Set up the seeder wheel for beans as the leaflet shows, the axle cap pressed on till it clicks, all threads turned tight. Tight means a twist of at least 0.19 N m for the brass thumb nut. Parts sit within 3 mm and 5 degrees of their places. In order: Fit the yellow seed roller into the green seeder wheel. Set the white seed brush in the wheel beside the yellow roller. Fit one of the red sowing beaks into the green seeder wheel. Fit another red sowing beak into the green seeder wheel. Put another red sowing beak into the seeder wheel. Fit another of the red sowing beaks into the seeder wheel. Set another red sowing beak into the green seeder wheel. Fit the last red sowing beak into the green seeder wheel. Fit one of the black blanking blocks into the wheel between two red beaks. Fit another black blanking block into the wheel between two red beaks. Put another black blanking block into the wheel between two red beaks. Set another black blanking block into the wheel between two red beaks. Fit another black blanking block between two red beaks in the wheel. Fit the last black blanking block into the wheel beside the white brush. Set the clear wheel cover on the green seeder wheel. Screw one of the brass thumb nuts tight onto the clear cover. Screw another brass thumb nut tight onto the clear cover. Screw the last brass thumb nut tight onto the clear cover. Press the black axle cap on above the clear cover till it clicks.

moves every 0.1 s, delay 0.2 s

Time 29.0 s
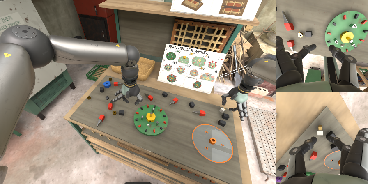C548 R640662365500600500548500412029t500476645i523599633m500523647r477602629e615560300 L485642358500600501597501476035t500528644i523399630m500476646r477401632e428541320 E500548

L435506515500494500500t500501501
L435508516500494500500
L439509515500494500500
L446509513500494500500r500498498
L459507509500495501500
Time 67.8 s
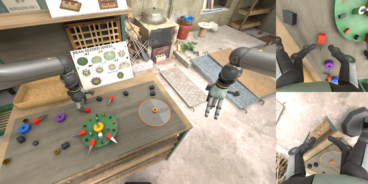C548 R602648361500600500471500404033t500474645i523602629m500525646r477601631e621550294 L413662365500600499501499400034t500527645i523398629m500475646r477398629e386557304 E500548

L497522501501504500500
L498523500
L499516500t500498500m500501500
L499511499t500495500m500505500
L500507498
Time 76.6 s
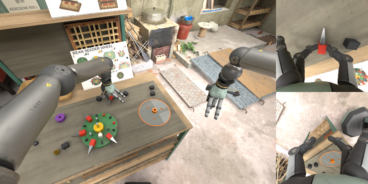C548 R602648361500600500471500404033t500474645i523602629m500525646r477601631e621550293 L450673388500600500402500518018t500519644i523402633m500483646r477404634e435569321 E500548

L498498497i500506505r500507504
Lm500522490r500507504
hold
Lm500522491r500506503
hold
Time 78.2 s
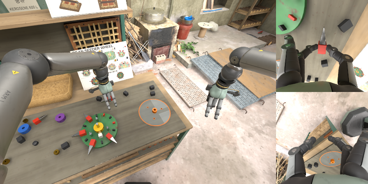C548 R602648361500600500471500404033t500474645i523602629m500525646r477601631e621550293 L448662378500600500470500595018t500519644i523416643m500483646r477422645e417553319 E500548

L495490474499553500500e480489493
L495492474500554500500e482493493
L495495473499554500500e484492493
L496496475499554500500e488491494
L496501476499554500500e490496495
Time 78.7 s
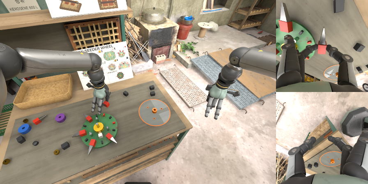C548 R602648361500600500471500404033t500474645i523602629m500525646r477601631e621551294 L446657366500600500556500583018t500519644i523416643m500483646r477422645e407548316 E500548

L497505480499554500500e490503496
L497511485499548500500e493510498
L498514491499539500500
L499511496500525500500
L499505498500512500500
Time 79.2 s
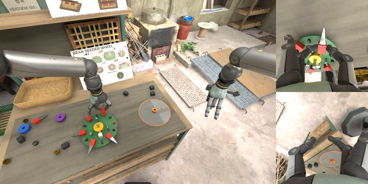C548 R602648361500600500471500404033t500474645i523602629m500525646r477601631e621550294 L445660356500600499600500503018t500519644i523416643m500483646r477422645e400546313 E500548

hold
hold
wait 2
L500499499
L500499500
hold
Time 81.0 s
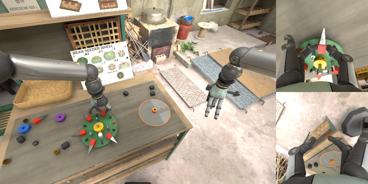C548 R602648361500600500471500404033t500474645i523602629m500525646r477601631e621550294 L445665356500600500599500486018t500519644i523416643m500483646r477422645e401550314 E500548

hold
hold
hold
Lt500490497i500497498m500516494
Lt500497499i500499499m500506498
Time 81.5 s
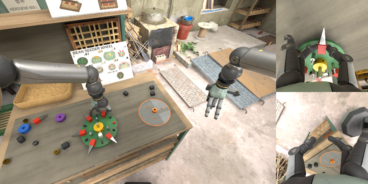C548 R602648361500600500471500404033t500474645i523602629m500525646r477601631e621550294 L444668357500600500599500486018t500519644i523416643m500483646r477422645e401553314 E500548

Lt500501500i500499500m500500501
Lm500499500
Lt500501500i500498499
L500500499t500501500m500500499
Lt500503500i500497498m500496500r500495498
Lt500504500i500497498m500495500
Li500496498m500496500r500495498
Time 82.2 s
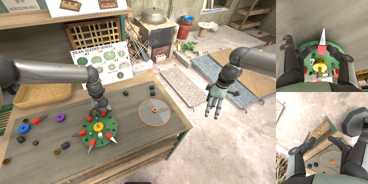C548 R602648361500600500471500404033t500474645i523602629m500525646r477601631e621550294 L444668356500600500599500486023t500522644i523415643m500481646r477422645e401553313 E500548

Lt500501500i500490493r500489493
L499498499t500501500i500492495r500489493
L499491499500498500500i500489492r500489492
L496483499500493500500t500502500i500491492m500498500r500489491
L484480497500481500500r500491493
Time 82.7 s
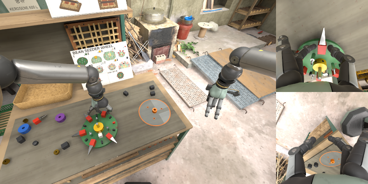C548 R602648361500600500471500404033t500474645i523602629m500525646r477601631e621550294 L444667356500600500599500488031t500525644i523406636m500476646r477407637e401553313 E500548

L469483495500470500500i500493494m500499500
L453487494501463500500i500493494r500497497
L442491493501461500500i500496496r500499499
L437494493500461499500i500498498
L436497493500462499500
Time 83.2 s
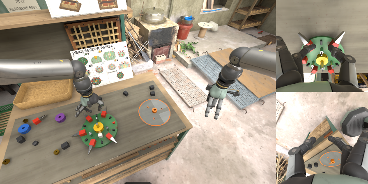C548 R602648361500600500471500404033t500474645i523602629m500525646r477601631e621550294 L429660355499600501594501534034t500526644i523398630m500475646r477399630e390550307 E500548

L437499492500463500500e474503475
L438500492500465500500e478502477
L438500493500466500500
L437502493500465501500
L438502493500465501500
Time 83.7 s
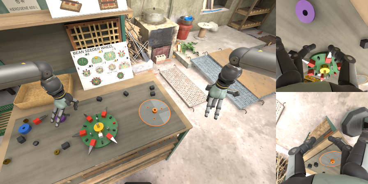C548 R602648361500600500471500404033t500474645i523602629m500525646r477601631e621551294 L396659352501600500550500587034t500526644i523397629m500475646r477397629e373553292 E500548

L438502492500465500500
L438503493501464500500
L440503493501463501500
L447502494501465501500
L454502494500467501500
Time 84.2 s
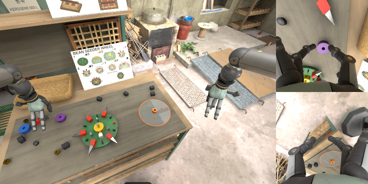C548 R602648361500600500471500404033t500474645i523602629m500525646r477601631e622551294 L362661349501600500485500599034t500526644i523397629m500475646r477397629e366557282 E500548

L467501496500471501500
L478500497501475501500
L489500497501484500500
L497499498
hold
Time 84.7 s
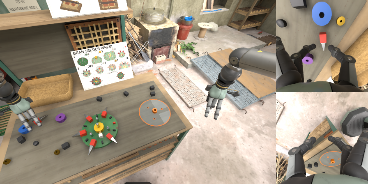C548 R602649361500600500471500404033t500474645i523602629m500525646r477601631e622551294 L342663346500600500434500575034t500526644i523397629m500475646r477397629e366561282 E500548

hold
hold
hold
L502499499
hold
hold
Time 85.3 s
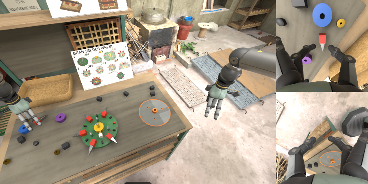C548 R602648361500600500471500404033t500474645i523602629m500525646r477601631e622551294 L342663347500600500434500575034t500526644i523397629m500475646r477397629e367561283 E500548

hold
L501510499500495501500
L501522500500491501500
L501522501
L501516500500498500500t500499500m500501500
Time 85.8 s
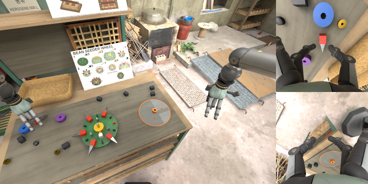C548 R602648361500600500471500404033t500474645i523602629m500525646r477601631e622551294 L342668347500600500429500570034t500526644i523397629m500475646r477397629e368564284 E500548

L501510499t500496500m500505500
L501507498t500492500
L501503499t500496500m500505500
Lt500496500m500505500
Lt500496500m500505500
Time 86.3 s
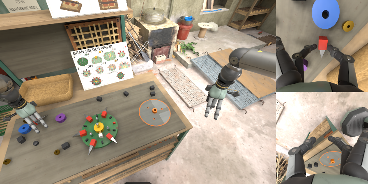C548 R602648361500600500471500404033t500474645i523602629m500525646r477601631e622551294 L342674347500600500428500569025t500522645i523397629m500479646r477397629e370567286 E500548

Lt500495498i500501501m500508497r500501501
Lt500488495i500506505m500520491r500506505
Lt500482492m500528486
Lt500483493i500506505m500525488r500506505
Li500506505r500506505
L501497498i500506505r500507505
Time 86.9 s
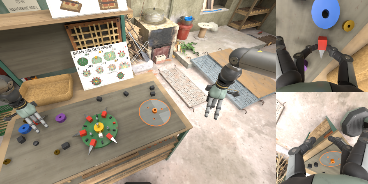C548 R602648361500600500471500404033t500474645i523602629m500525646r477601631e622551294 L342674347500600500428500569018t500519644i523401633m500483646r477402633e370568286 E500548

L502491498i500507505r500507505
L506485498500501500500r500507504e496489499
L516482498500503500500r500507504
L529482497500505500500i500503502r500506504
L543482497500505500500i500504502r500506503
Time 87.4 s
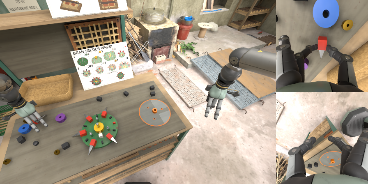C548 R602648361500600500471500404033t500474645i523602629m500525646r477601631e622551294 L344670347500600500429500570018t500519644i523411640m500483646r477412640e368563284 E500548

L554482497500505500500
L560482497500506499500
L561483496499506499500i500503502r500503501
L563484496499505500500i500504502r500503501e505494510
L563485497500505500500e508494512
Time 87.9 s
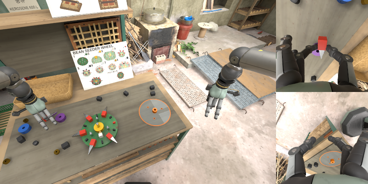C548 R602648361500600500471500404033t500474645i523602629m500525646r477601631e622551294 L366661346499600500435499576018t500519644i523415642m500483646r477420644e364558279 E500548

L562487496500505499500e510495515
L562488496500505499500e513496520
L563490496500505500500i500502501e518497524
L564491497500506500500e523493529
Re498501503 L563492497499506499500e527489531
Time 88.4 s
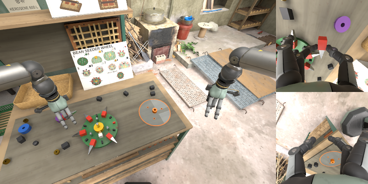C548 R602648361500600500471500404033t500474645i523602629m500525646r477601631e622551294 L400654344499600500443499582018t500519644i523419644m500483646r477422645e367556284 E500548

L563493497499505499500e529492532
L563496496500505499500e536492533
L562499496500505500500e539492533
L562503496500506500500e542499532
L559509496500506500500e543506529
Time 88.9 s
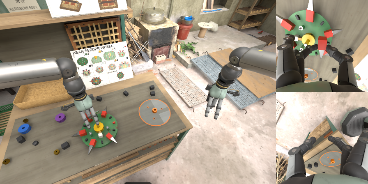C548 R602648361500600500471500404033t500474645i523602629m500525646r477601631e621551294 L437650343499600500453500588018t500519644i523421645m500483646r477422645e386550304 E500548

L550517497500506499500e539510524
L536522498500505499500
L519523498501504500500
L507520498501503500500
L501511499
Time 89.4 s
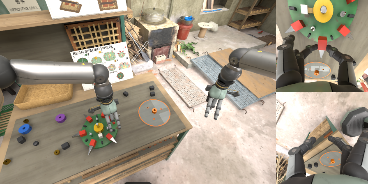C548 R602649361500600500471500404033t500474645i523602629m500525646r477601631e621551294 L461658342499600499461500592018t500519644i523421645m500483646r477422645e402555314 E500548

hold
hold
hold
hold
L498499499
L497499499
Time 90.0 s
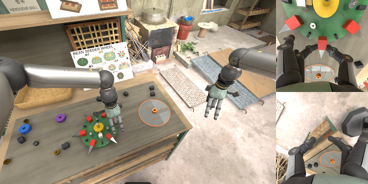C548 R602649361500600500471500404033t500474645i523602629m500525646r477601631e621551294 L464664342499600500463500593018t500519644i523421645m500483646r477422645e405558315 E500548

L497499499
hold
hold
hold
L499500499500500499500
L499502499
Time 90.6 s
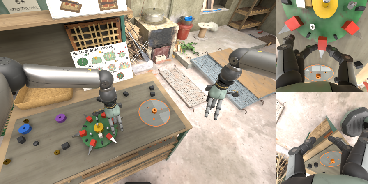C548 R602649361500600500471500404033t500474645i523602629m500525646r477601631e621551294 L464664342499600500463500593018t500519644i523421645m500483646r477422645e405558315 E500548

L499506498500500499500
L499509498
L499511499
L499511499
L499507499
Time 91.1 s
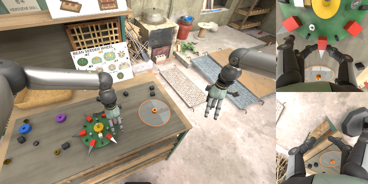C548 R602649361500600500471500404033t500474645i523602629m500525646r477601631e621551294 L464668341500600500463500593018t500519644i523421645m500483646r477422645e404561315 E500548

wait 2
Lt500487495m500519492
Lt500496499m500507498
Lt500501500m500500501
Lm500499500
Lt500501500
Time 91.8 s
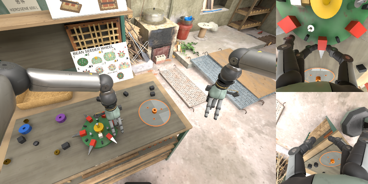C548 R602649361500600500471500404033t500474645i523602629m500525646r477601631e621551294 L464669342500600500463500593019t500519644i523421645m500482646r477422645e405562315 E500548

Lt500501500m500500499
Lt500503500m500498500
Lm500498500
hold
Li500489494m500498500r500489494
L499498499t500501500i500484490r500483491
L499490499t500501501i500483489m500498501
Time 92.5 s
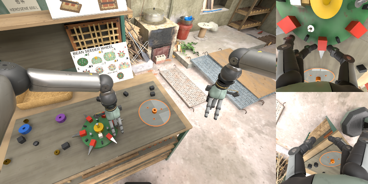C548 R602649361500600500471500404033t500474645i523602629m500525646r477601631e621551294 L464670341500600500463500593026t500523644i523421645m500479646r477422645e405562315 E500548

L497480499t500503501i500488491m500497501r500488491
L488473497i500491493r500491493
L475471494m500498500r500493494
L458474491i500497497r500495496
L444480489i500499499e455485472
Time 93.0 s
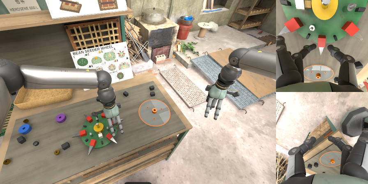C548 R602649361500600500471500404033t500474645i523602629m500525646r477601631e621551294 L461663341500600500463500593032t500525645i523401632m500476647r477402633e401558314 E500548

L436487487e454489466
L437493487e458493464
L436497487
L436499488499497500500
L437502487499484500500
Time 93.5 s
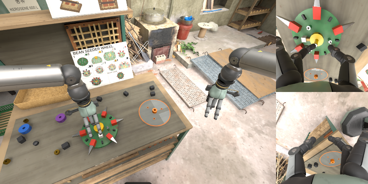C548 R602649361500600500471500404033t500474645i523602629m500525646r477601631e622551294 L434653336501600500463500593033t500526645i523398629m500475647r477398629e379551298 E500548

L437502487500471501500
L437504487500463501500
L437505487500460501500
L436505487500458501500
L437506487501458501500e487503468
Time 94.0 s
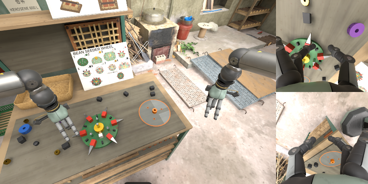C548 R602649361500600500471500404033t500474645i523602629m500525646r477601631e622551294 L400654330501600500433501574034t500526645i523398629m500475647r477397629e361553274 E500548

L439507487501458500500e491503474
L437507487500457500500e494503479
L437508487500456501500
L438508488500455501500
L444507489500457501500
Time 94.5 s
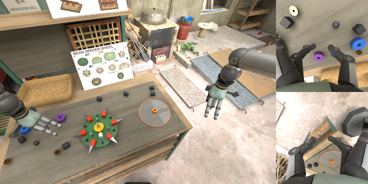C548 R602649361500600500471500404033t500474645i523602629m500525646r477601631e622551294 L365658323501600500400501503034t500526645i523398629m500475647r477397629e355556257 E500548

L451507490500460501500
L462505492501469501500
L474503494501481501500
L486501496500491501500
hold
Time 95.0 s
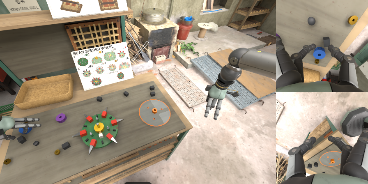C548 R603649361500600500471500404033t500474645i523602629m500525646r477601631e622551294 L336663318501600500427501432034t500526645i523398629m500475647r477397629e355558254 E500548

hold
hold
hold
hold
L502499499
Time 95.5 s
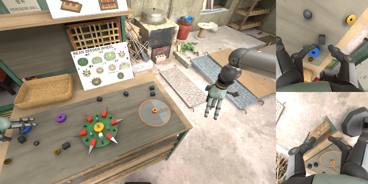C548 R602649361500600500471500404033t500474645i523602629m500525646r477601631e622551294 L333663318500600500430500429034t500526645i523398629m500475647r477397629e355558255 E500548

hold
L502499499
hold
hold
L502510497500497500500
L503521496501495500500
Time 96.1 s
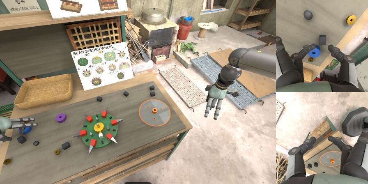C548 R602649361500600500471500404033t500474645i523602629m500525646r477601631e622551294 L334664318500600500430500429034t500526645i523398629m500475647r477397629e355558255 E500548

L502522497501496500500
L501516499t500498500m500502500
L500511499t500495500m500505500
L501507499m500505500
L501503499t500495500m500505500
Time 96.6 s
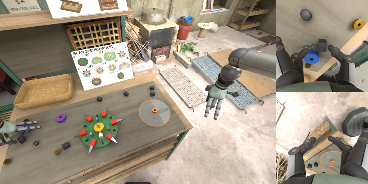C548 R603649361500600500471500404033t500474645i523602629m500525646r477601631e622551294 L334673317500600500434500425032t500525645i523398629m500476647r477397629e355561257 E500548

Lt500495500m500505500
Lt500497499m500504498
Lt500491497i500504503m500515495r500502502
Lt500485493i500506505m500524489r500506505
Lt500484493i500506505m500524489r500508507
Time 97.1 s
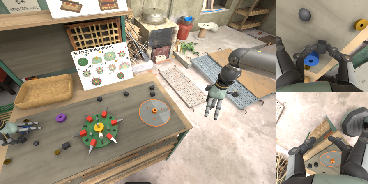C548 R602649361500600500471500404033t500474645i523602629m500525646r477601631e622551294 L334674317500600501434501425020t500520645i523399630m500482646r477398629e356561258 E500548

Lt500484494i500506505m500523490
Li500506505r500506505
L501498499500501500500t500485494i500507505r500506504
L502492499500504500500t500486495i500507504r500505504
L505486500500509500500i500505503m500522491
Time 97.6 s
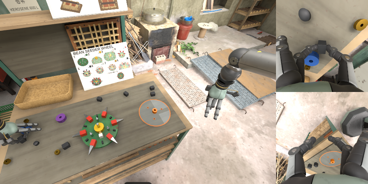C548 R602649361500600500471500404033t500474645i523602629m500525646r477601631e622551294 L334674317500600501434501425018t500518644i523407637m500483646r477407637e356561258 E500548

L515484502500521500500i500506503
L527484505500533500500i500507504e499492499
L542485509500541500500
L554486512499545500500i500505502m500521491r500501500
L559488513499546500500
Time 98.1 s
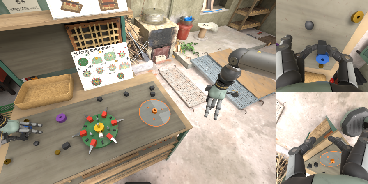C548 R603650361500600500471500404033t500474645i523602629m500525646r477601631e622552295 L346668320500600501407501463018t500519644i523418643m500483646r477411640e355559255 E500548

L562489514500547500500t500487495i500503501r500502501
Re498500501 L563490514500546500500r500505503e507494524
L563492514500545500500e510493531
L561493514500544499500e513495533
L563495513499546499500e517494539
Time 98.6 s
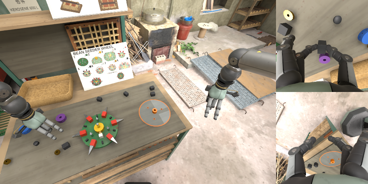C548 R602649361500600500471500404033t500474645i523602629m500525646r477601631e621551295 L375662326500600501408499539018t500519644i523422645m500483646r477415642e356556262 E500548

L562496513499547500500e520493542
L559498513500546500500
L553501511500544499500
L543503509500540499500
L527507505500532499500
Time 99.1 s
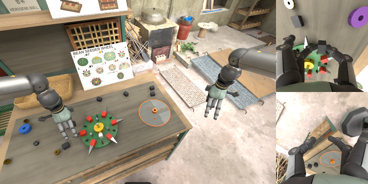C548 R602649361500600500471500404033t500474645i523602629m500525646r477601631e621551294 L407661334500600500470500595018t500519644i523422645m500483646r477417643e365553281 E500548

L515509503500524500500
L506507500500514500500
hold
hold
hold
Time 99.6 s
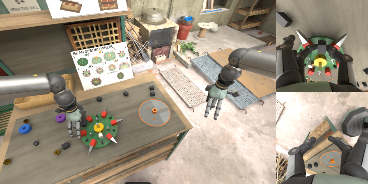C548 R602649361500600500471500404033t500474645i523602629m500525646r477601631e621551294 L418664336500600500515500599018t500519644i523422645m500483646r477417643e373554292 E500548

hold
L500499500
L500500500500500499500
hold
L499503499499500498500
L499507499e503500504
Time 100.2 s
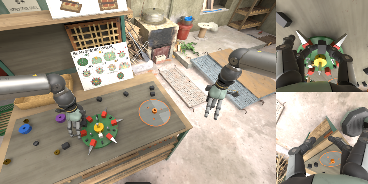C548 R602649361500600500471500404033t500474645i523602629m500525646r477601631e621551294 L418664336501600500515500599018t500519644i523422645m500483646r477417643e373554291 E500548

L499511499e504503506
L500512499
L500509499
hold
hold
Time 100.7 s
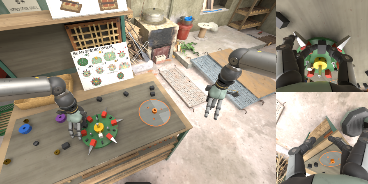C548 R602649361500600500471500404033t500474645i523602629m500525646r477601631e621551294 L418669336503600499515501599018t500519644i523422645m500483646r477417643e374556293 E500548

Lt500490497m500516494
Lt500497499m500506498
Lt500501500m500499500
hold
Lt500501500
Lt500501500m500500499
L500500499t500503500m500498500
hold
L500498499m500498500
L500490499m500498500
L501482502m500497500
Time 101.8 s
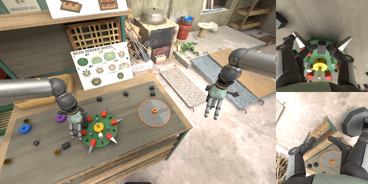C548 R602649361500600500471500404033t500474645i523602629m500525646r477601631e621551294 L418670336503600499515501599024t500522644i523421645m500480646r477417643e374556293 E500548

L503480516501502501500t500503500i500490495m500497500r500492495
L506484533501503501500i500484491r500489493
L510490550500503501500t500503500i500484490r500485489
L512495560500503501500i500487491e543499538
L513498563500504501500i500490493r500492493e552503539
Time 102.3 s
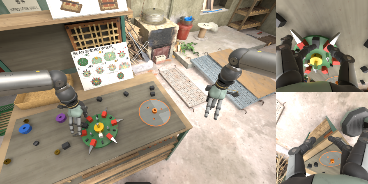C548 R602649361500600500471500404033t500474645i523602629m500525646r477601631e621551295 L419663344502600500517500599031t500525644i523413641m500476646r477411640e376553296 E500548

L512499564501504501500i500493495m500499500r500495496e557506538
L511501558502503501500
L509501550502502501500i500499499r500498499
L507502538501502501500i500499499
L505500528501502501500
